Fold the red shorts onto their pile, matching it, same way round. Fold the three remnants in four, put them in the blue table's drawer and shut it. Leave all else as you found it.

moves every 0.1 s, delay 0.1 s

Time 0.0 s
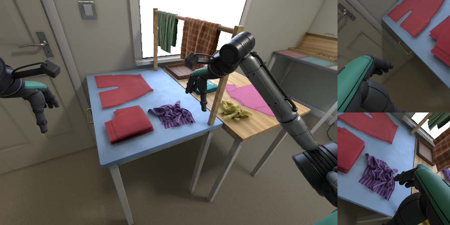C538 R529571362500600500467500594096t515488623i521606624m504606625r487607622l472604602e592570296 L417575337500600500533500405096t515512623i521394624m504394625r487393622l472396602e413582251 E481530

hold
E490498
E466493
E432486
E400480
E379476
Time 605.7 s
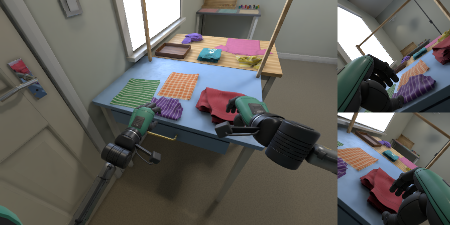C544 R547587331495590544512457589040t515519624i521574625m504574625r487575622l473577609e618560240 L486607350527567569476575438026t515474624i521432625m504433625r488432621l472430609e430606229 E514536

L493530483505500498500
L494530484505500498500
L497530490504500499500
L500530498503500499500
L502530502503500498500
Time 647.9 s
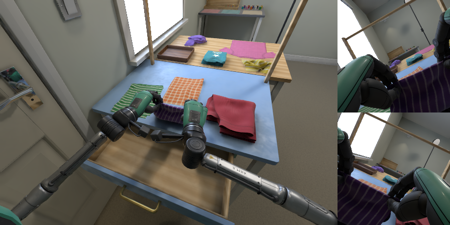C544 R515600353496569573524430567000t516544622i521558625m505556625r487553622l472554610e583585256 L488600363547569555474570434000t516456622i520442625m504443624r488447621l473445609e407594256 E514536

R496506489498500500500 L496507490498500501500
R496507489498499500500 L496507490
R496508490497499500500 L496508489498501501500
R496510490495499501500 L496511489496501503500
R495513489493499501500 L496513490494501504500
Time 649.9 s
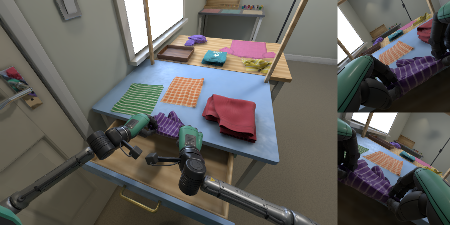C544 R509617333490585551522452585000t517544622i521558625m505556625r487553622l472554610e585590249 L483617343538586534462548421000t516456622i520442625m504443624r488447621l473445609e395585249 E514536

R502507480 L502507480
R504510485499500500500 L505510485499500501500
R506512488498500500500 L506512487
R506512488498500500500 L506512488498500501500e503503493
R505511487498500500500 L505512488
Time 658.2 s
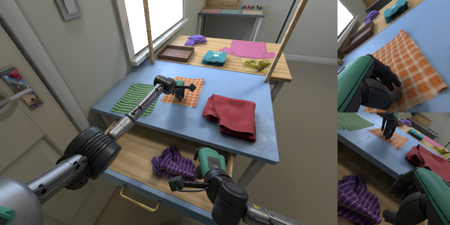C544 R521621309485595528519475595031t515524624i521569626m504570625r487569622l473571610e602584238 L513621401514598517470520407003t515462624i521443626m504444625r487443622l472441609e454578298 E514536

L499503490
L498503488500501500500
L498502487499502500500t500505502
L498502487499502500500
L498502487500502500500t500506502e488506494
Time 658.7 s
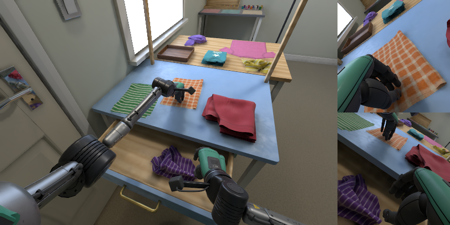C544 R521621309484595528519475595031t515524624i521569626m504570625r487569622l473571610e602584238 L513621395515598516468520408002t515461624i521443626m504444625r487443622l472441609e451582295 E514536

L498502487t500506501e488506494
L498502488499501501500
L499502492499501501500
L499502497
Lt500505501
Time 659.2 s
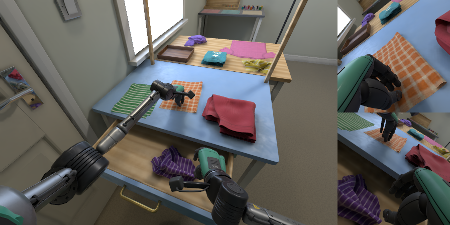C544 R521621309484595528519475595031t515524624i521569626m504570625r487569622l473571610e602584238 L512621390514598516466520408004t515463625i521443626m504444625r487443622l472441609e446585292 E514536

hold
B499500500
Lt500504501 B491501500
B477504500
B462506500
Lt499509502 B452507501
Lt499509502 B447508501
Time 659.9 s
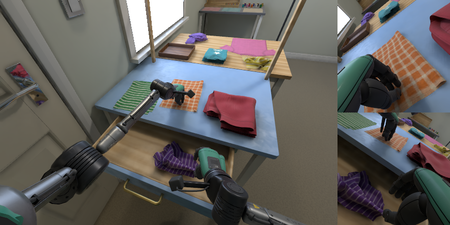C544 R521621309484595527519476595031t515524624i521570626m504570625r487569622l473571610e602584236 L512621390514598515465520408001t516459623i521443626m504444625r487443622l472441609e445584291 E514536

Lt499507502 B449508500
B457507500
B471505500
Lt500502500 B487502500
Lt500501500
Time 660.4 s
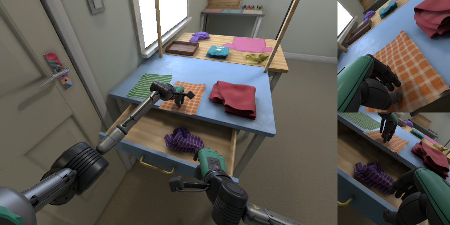C544 R521621310485595528519475595031t515524624i521570626m504570625r487569622l473571610e603584239 L512620390514598516466520408008t515466626i521443626m504444625r487443622l472441609e446585294 E514536

Lt500500499
Lt500499500
hold
Lt501500500
Lt500501500
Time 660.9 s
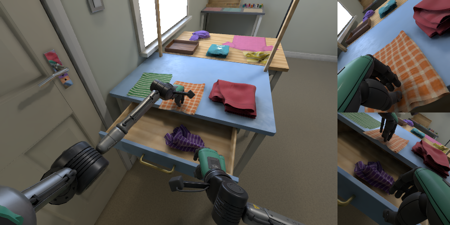C544 R521621309484595528519475595031t515524624i521570626m504570625r487569622l473571610e602584238 L512621390514598516465520408005t515464624i521443626m504444625r487443622l472441609e446585292 E514536

hold
hold
hold
R500498511504500499500t500496500i500504500m500504500r500505500l500505500 L497501499
R500495522507501499500t500490500i500510500m500510500r500510500l500511500 L495501498t500501501
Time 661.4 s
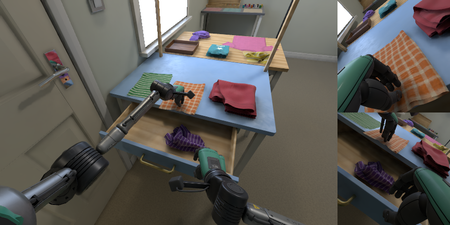C544 R521621310485595528519475595031t515524624i521570626m504570625r487570622l473571610e602584238 L512621390514598516465520408004t515463624i521443626m504444625r487443622l472441609e446585292 E514536

R499495526508501499500t500491500 L493502497
R499494525509501498500r500506500 L493503497
R500494525510501498500 L493503497t499503501
R499495525509501499500e493500510 L493502497t498505501
R499496526509501499500e493499511 L496497498
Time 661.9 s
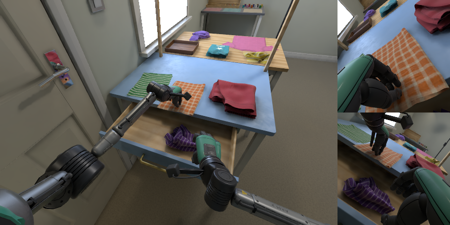C544 R521618324488589544520459589050t515515624i521579626m504579625r487580622l473582610e599586242 L508621388514598516466520408001t516460624i521443626m504444625r487443622l472441609e443586291 E514536

R499495526509501499500 L498492499t498506501
R500495525509501498500 L500487500
R500495522509501498500 L500486500t500499500
R500496514 L500490500
hold
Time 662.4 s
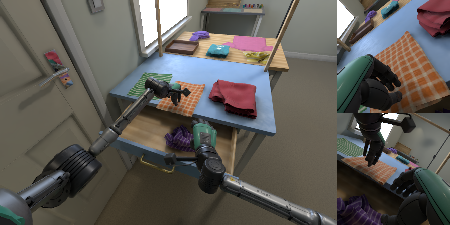C544 R521615338491582557520445581050t515514624i521579626m504579625r487580622l473582610e594586246 L508616388514598516466520408006t515465625i521443626m504444625r487443622l472441609e441586291 E514536

hold
hold
hold
R498501513502501500500 L489500495506499497500t500502500i500498500m500497501r500498500l500498500
R495501527503501500500e487499515 L477501490512499493500t500507500i500492500m500492501r500492500l500493500
R493500533503500500500e485498518 L471502488515499492500t500513500i500487500m500487501r500488500l499488500
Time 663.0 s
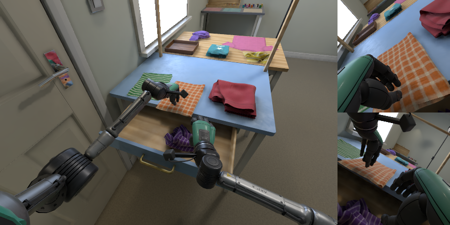C544 R520616343492580559521443580050t515514624i521579626m504579625r487580622l473582610e592586248 L504616387517596522467526409007t515464625i521443626m504443625r487442622l472440609e438587289 E514536

R493500532503500500500e484498517 L472501488515499492500t500517500i500483500m500486500r500484500l499485500
R495500532504501500500e482498516 L473501487514499492500t500517500i500484500m500485500r500489500l499484500
R495500532504501500500e481498516 L473501487515499492500m500489500r500489500l501489500
R494500532504501499500e480497516 L473501488515499492500l501493500
R494502529504501499500 L475503488514500492500
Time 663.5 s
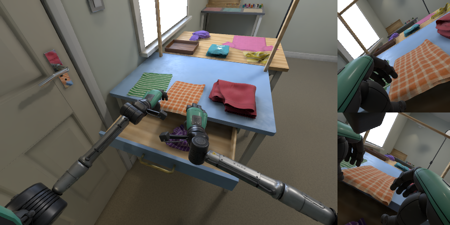C544 R517616361493577564521439576050t515514624i521579626m504579625r487580622l473582610e583585257 L490616381530583547475555420048t515485625i522422626m504422626r487423622l472420610e423596271 E514536

R495508515506501499500 L483509490512499493500
R497516500508501499500 L492517492510499495500
R498520492510502499500 L497520492509499496500
R498518492510502500500 L498519492509498497500
R497511495506501500500 L499512495
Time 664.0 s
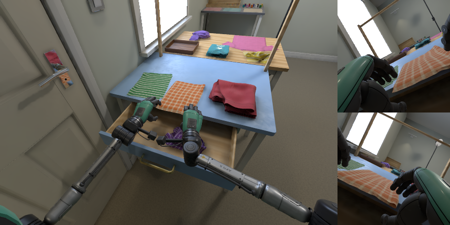C544 R515622365496567574522428566050t515514624i521579626m504579625r487580622l473582610e575588259 L484622377537568563483572433050t515486625i522421626m504421626r487421622l472418610e423602256 E514536

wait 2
L500500500500500500500
hold
R501500501 L500500501
R503500507 L502500507
R505500514 L505500514
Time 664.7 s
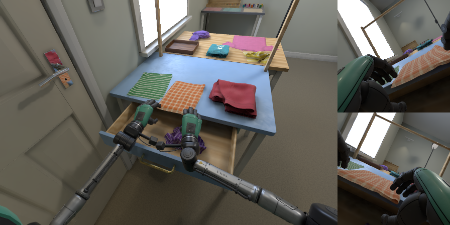C544 R515624364497565576522426564050t515514624i521579626m504579625r487580622l473582610e573589258 L484624376537566566484574435050t515486625i522421626m504421626r487421622l472418610e426604253 E514536

R505500517 L506501517
R505501517 L506501517
R506500517e495492509 L505500516
R506499517 L505500516
R506500516 L506500517
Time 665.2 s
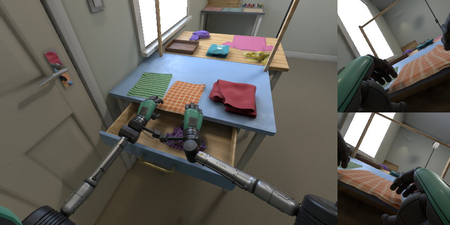C544 R518624373497565576522426564050t515514624i521579626m504579625r487580622l473582610e570586262 L487625385537566566484574435050t515486625i522421626m504421626r487421622l472418610e430602262 E514536

R505501515 L505500516
R503500509 L503499509
L501500503
R500499500
L500499499
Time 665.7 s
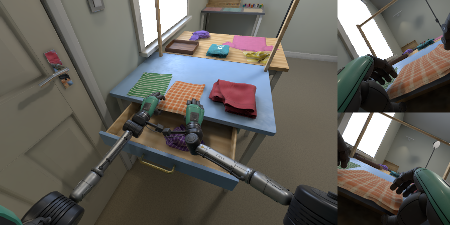C544 R520625379497565576522426564050t515514624i521579626m504579625r487580622l473582610e567584264 L489625391537566566484574435050t515486625i522421626m504421626r487421622l472418610e433600268 E514536

hold
Rt500503500i500497500m500497500r500497500l500499500 Lt500495500i499503500m500504500r500503500l500501500
R499498499t500506500i500495500m500495500r500495500l500497500 L500499499t500492500i499505500m500506500r500505500l500503500
R499497498i500495500m500495500r500495500 L499498498i500506500r500505500
R500497498t500504500i500494500m500495500r500495500l500497500 L499497498t500494500i500506500m500506500r500506500l500503500
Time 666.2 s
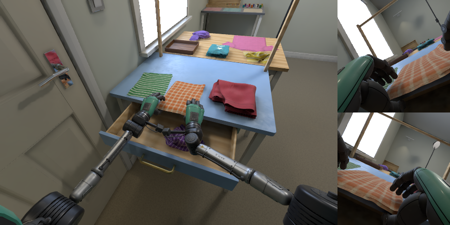C544 R520624379497565576522426564043t515518624i521576626m504576625r487576622l473580610e567584264 L489625391537566566484574435041t515481625i521424626m504425626r487424622l472420610e433600268 E514536

R500497498t500504500i500494500m500495500r500495500l500497500 L499496498t500495500i500506500m500506500r500506500l500503500
R499497498i500494500m500495500r500495500 Lt500495500i500506500m500506500r500506500l500503500
R499497498t500504500i500494500m500495500r500495500l500497500 L500497499t500495500i500506500m500506500r500506500l500503500
R500498498t500504500i500494500m500495500r500495500l500497500 L500496498t500495500i500507500m500506500r500506500l500503500
R500498498t500504500i500494500m500495500r500495500l500497500 L499496498t500494499i500507499m500506499r500506500l500504500
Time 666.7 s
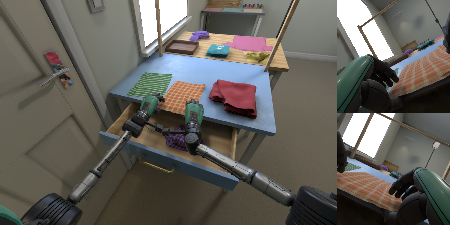C544 R519623378497565576522426564030t515523624i521567626m504569625r487569622l473576610e568585264 L488623390537566566484574435025t515473625i521433626m504434626r487433622l473424610e432601267 E514536

R500497498t500504500i500494500m500495500r500495500l500497500 L499497498t500495499i500507499m500506499r500506500
R499497498t500504500i500494500m500495500r500495500l500496500 L499498498t500495500i500506500m500506500r500506500l500504500
R499497499t500504500i500494500m500495500r500495500 L499498498t500497500m500505500r500506500l500504500
R499497499t500504500i500493500m500495500r500495500l500496500 Lt500497500i500504500m500505500r500506500l500504500
Rt499504500i500493500m500495500r500495500l500495500 L500498499t500496500i500506500m500506500r500506499l500505500
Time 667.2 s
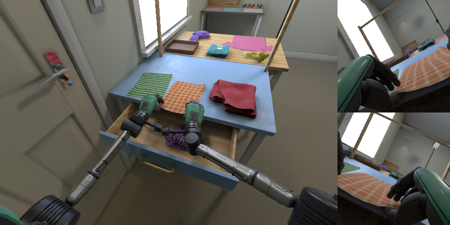C544 R519622377497565576522426564016t516529624i521558626m504561625r487561622l473571610e569585264 L488622389537566566484574435009t515467624i521442626m504443626r487442622l472430610e431601266 E514536

R500498499t499505500i500493499m500495500r500494500l500495500 L500497499t500496500i500506500m500505500r500506499l500505500
R500498499t500505500i500493499m500495500r500494500l500494500 Lt500496500i500506500m500506500r500506500l500506500
R500498499t500505500i500494499m500495500r500494500l500494500 L500498499t500495500i500506499m500506500r500505500l500506500
Rt500505500m500495500r500494500l500494500 Lt500495500i500506499r500505500l500506500
Rt500505500i500497499m500494500r500494500l500494500 Lt500493499m501504499l500506500
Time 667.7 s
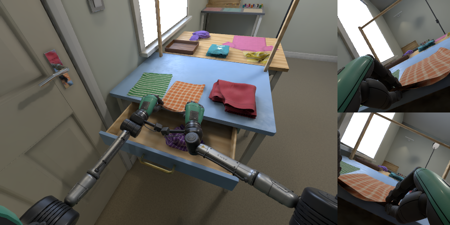C544 R519621377497565576522426564001t515535625i521549625m504554626r487553622l472562610e570585263 L488621389537566566484574435000t515464625i521449626m503450626r487450622l472438610e430601266 E514536

Rt500506500m500494500r500495500l500494500 Lm501504498l500508500
Rt500507499l500494500 Lt501485495i499509497m501505497l501511500
Rt500507499i499499500m500498499l500493499 Lt502478491i498513495m501507496
Rt501513496i499494498m501496498l500493499 Lt502476490i498514494l501505499
Rt502520493i498489496m501494497
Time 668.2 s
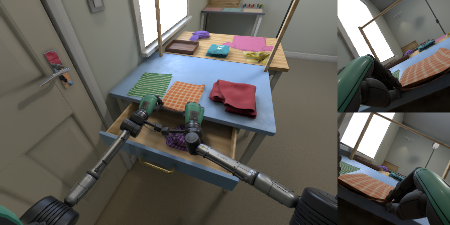C544 R519621377497565576522426564000t515537626i521551626m504549626r487547622l472553609e570585263 L488621389537566566484574435000t515462625i521449626m504452626r487453622l472451610e430601266 E514536

Rt503525490i498486494m501492496
hold
hold
hold
hold
R499495497 L499495498
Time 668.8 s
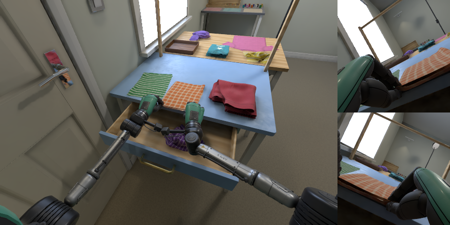C544 R519621377497565576522426564000t513538625i517551626m504549626r487547622l472549609e570585263 L488621389537566566484574435000t515462625i521449626m505452626r487453622l473451609e430601266 E514536

R498491494 L498490495
R498489493 L497488493
R497488494 L498488493
R497485493e508497500 L497486493
R497483492 L496483492
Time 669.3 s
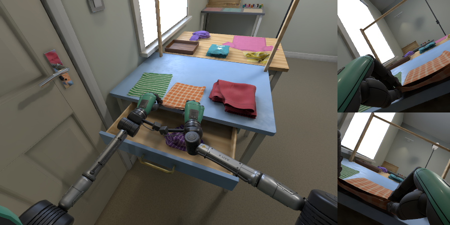C544 R518616374497565576522426564000t513538625i517551626m504549626r487547622l472549609e572585262 L487616386537566566484574435000t515462625i521449626m505452626r487453622l473451609e428601264 E514536

R497482491 L497482491
R496481491 L497482491
R497481491 L497481491
R497483492 L497483492
R498490495 L498489495
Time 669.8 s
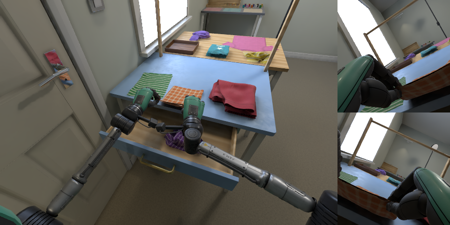C544 R516606369497565576522426564000t513538625i517551626m504549626r487547622l472549609e577584262 L485606381537566566484574435000t515462625i521449626m505452626r487453622l473451609e423601261 E514536

R499497498 L499496498
hold
R500500500
hold
R500497499 L500497500
R500487498e504495503 L500487498
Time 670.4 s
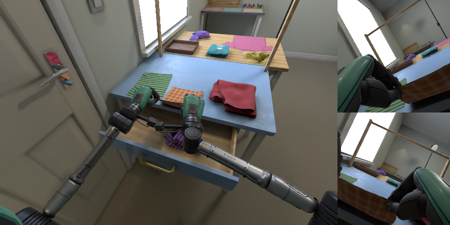C544 R516604368497565576522426564000t514538625i517551626m504549626r487547622l472549609e577584261 L485604380537566566484574435000t515462625i521449626m505452626r487453622l473451609e422600260 E514536

R499477497e506492504 L499477497
R498471496e506492504 L499471496
R498471496 L499470496
R499471496 L499471496
R499471496 L498471496
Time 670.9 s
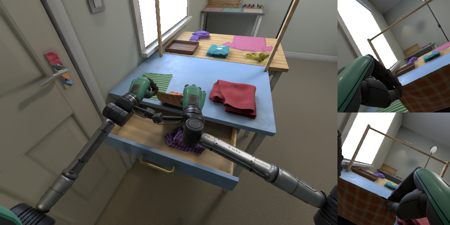C544 R515591367497565576522426564000t514538625i517551626m504549626r487547622l472549609e580581263 L484591379537566566484574435000t515462625i521449626m505452626r487453622l473451609e419598262 E514536

R497473493 L497473493501500499500
R496474490502500500500e503494504 L496474490502500499500
R496475489503500499500e503494504 L496475489502500499500
R496476489e502495503 L496476489502500499500
R496476489502501500500e500496503 L496476489502500499500
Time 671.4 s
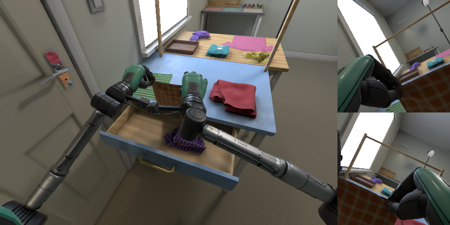C544 R513577362497563578521424562000t514538625i517551626m504549626r487547622l472549609e582578265 L482577374538564567485576437000t515462625i521449626m505452626r487453622l473451609e415596263 E514536

R494477489502501500500 L495477489502500499500
R487488489 L488487489501500500500
R480499489499500500500 L481500489499500501500
R476505489498499500500 L476505489498500501500e474488485
R476505489498499500500 L476505489498501501500
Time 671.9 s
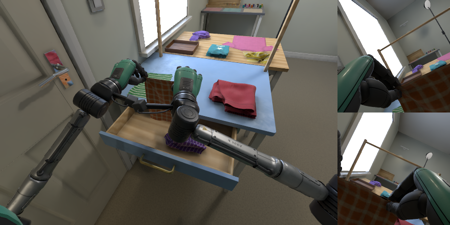C544 R506570356497562578522424561000t514538625i517551626m504549626r487547622l472549609e578578266 L476571368538563568485576437000t515462625i521449626m505452626r487453622l473451609e409594259 E514536

R477506489498500500500 L477505489498501501500
R478506489498500501500e483502504 L478505489498500501500
R481508491497500501500 L481507490498500501500
R484509492497499500500 L485509493498501501500
R486511493497499500500 L486511494497501501500
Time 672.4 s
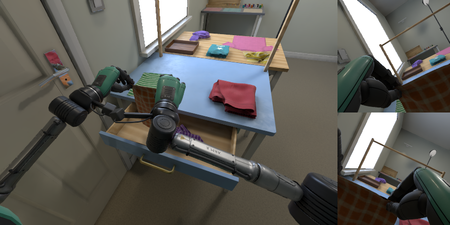C544 R495574351496566575522427565000t514538625i517551626m504549626r487547622l472549609e570580268 L464574363537566565484574435000t515462625i521449626m505452626r487453622l473451609e397587250 E514536

R486511494 L486511494497500501500
R486510494498499500500 L486511493498500501500
R486510493497499500500 L487511493498500501500
R486511493497500501500 L487511494497500501500
R487512493497500501500 L486511494497500501500
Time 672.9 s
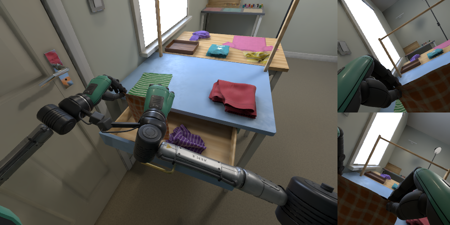C544 R487580347495569572521430568000t514539625i517551626m504549626r487547622l472549609e564582267 L456580359537570562482570431000t515462625i521449626m505452626r487453622l473451609e391582243 E514536

R486511493497499500500 L486510494498500502500
R487510494498499500500e491500501 L487509494498501502500
R492505496 L492506496
R498502499499500500500 L498503499499500500500
L500500500
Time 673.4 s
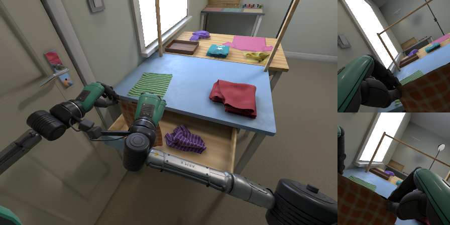C544 R481585344494572570521433571000t514539625i517551626m504549626r487547622l472549609e559583267 L450585356536572559480568429000t515462625i521449626m505452626r487453622l473451609e386575238 E514536

hold
hold
hold
hold
hold
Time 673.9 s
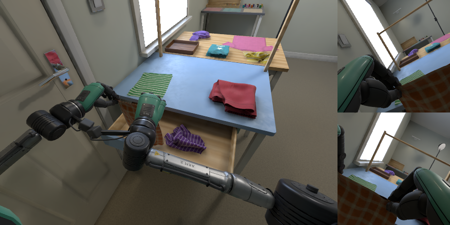C544 R481585344494572569521433571000t514539625i517551626m504549626r487547622l472549609e559583267 L450585356536573559480567429000t515462625i521449626m505452626r487453622l473451609e386575238 E514536

hold
hold
hold
hold
hold
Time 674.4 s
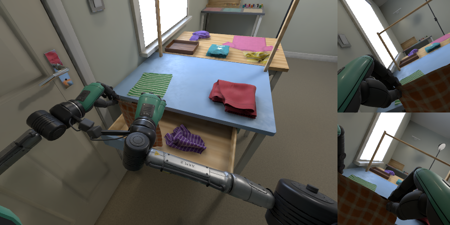C544 R481585344494572569521433571000t514539625i517551626m504549626r487547622l472549609e559583267 L450585356536573559480567429000t515462625i521449626m505452626r487453622l473451609e386575238 E514536

hold
hold
hold
hold
R496501499 L497501499
R492502497e495495504 L493502498
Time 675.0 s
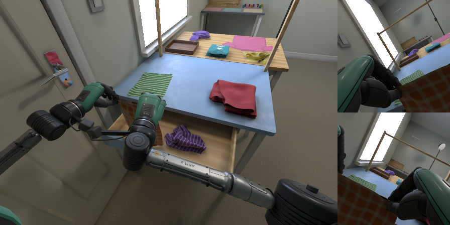C544 R481585344494572569521433571000t514539625i517551626m504549626r487547622l472549609e559583267 L450585356536573559480567429000t515462625i521449626m505452626r487453622l473451609e386575238 E514536

R490502497e495493507 L491503497
R491502497e495493506 L490503497
R491503497e494494505 L491503497
R492502498e495493506 L492502499
R497503504e499490508 L497503504
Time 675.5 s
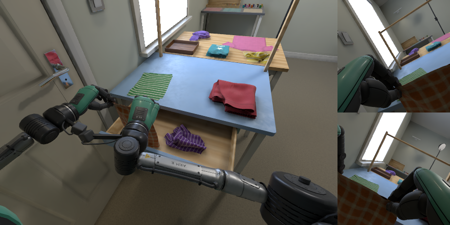C544 R476587343495572569521433571000t514539625i517551626m504549626r487547622l472549609e556580270 L445587355536573559480567429000t515462625i521449626m505452626r487453622l473451609e384572235 E514536

R503504511499500500500e504486510 L502503510499500500500
R505504514498499500500e506485510 L505503514498500501500
R506504514498499500500e505490506 L506503514
R506503513498500500500e503495503 L505503513499500501500
R505502512498500501500 L505503513499500501500
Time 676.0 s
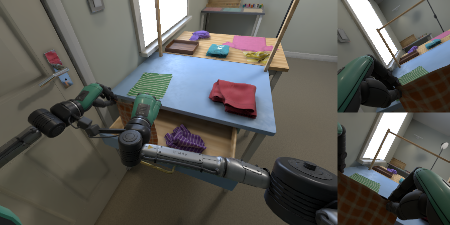C544 R478589349494574567521435573000t514539625i517551626m504549626r487547622l472549609e557574274 L447589361535574557480566427000t515462625i521449626m505452626r487453622l473451609e384572241 E514536

R505503513 L505503513498500501500
R505503514498499500500 L505503513
R506505514497499500500e503491505 L505505513497501501500
R506506513496499501500e504486507 L505506514496501501500
R505507513495499501500e503490505 L505506514496500502500
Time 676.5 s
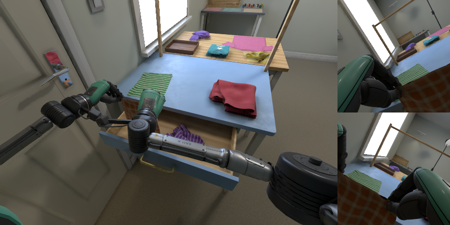C544 R480592356493576564521438576000t514539625i517551626m504549626r487547622l472549609e558572275 L449592368534577553477562425000t515462625i521449626m505452626r487453622l473451609e385572250 E514536

R505507513495499500500e501496503 L506507513496500502500
R506507514495499500500e501497502 L505507513496501502500
R506507514495499501500e501492504 L505506514495501502500
R505507513495499501500e501487506 L505506514495500502500
R506507513496499500500e500490505 L505507513496500502500
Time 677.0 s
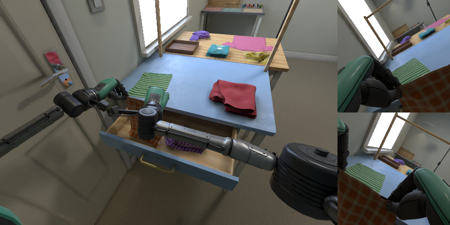C544 R483596363491582557520445581000t514539625i517551626m504549626r487547622l472549609e559568277 L452596375532582547475555421000t515462625i521449626m505452626r487453622l473451609e386569261 E514536

R506509514496499500500e498496502 L505510513496501501500
R505512514495499501500e497499501 L505512513496501501500
R505514513495499501500 L505514514496500502500
R505513513495499501500 L505514514495500502500
R505513513495499501500 L505513513495501502500
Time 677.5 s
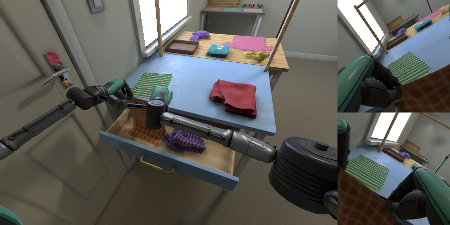C544 R486603371489587549519454587000t514539625i517551626m504549626r487547622l472549609e558565279 L455603383529587539472547416000t515462625i521449626m505451626r487453622l473451609e391570269 E514536

R505514513496499500500 L505513513496501502500
R505514513496499500500 L505514513496500502500
R505513514496499501500 L505514513496500502500
R506513514495499501500 L505514514496501502500
R506513513495499500500 L505514514496501502500
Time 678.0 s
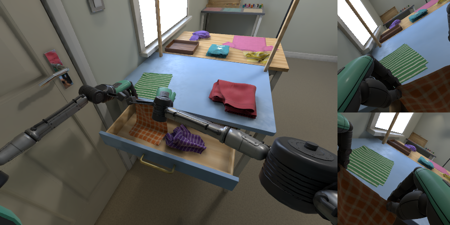C544 R489611378487590541518462591000t514539625i517551626m504549626r487547622l472549609e554565279 L458611390527591531469538413000t515462625i521449626m505451626r487453622l473451609e398573278 E514536

R506513514496499500500 L505513513496500501500
R505512513496500501500 L505512512496500501500
R503507507 L503508507
R501502502 L501502502
L500499500500500501500
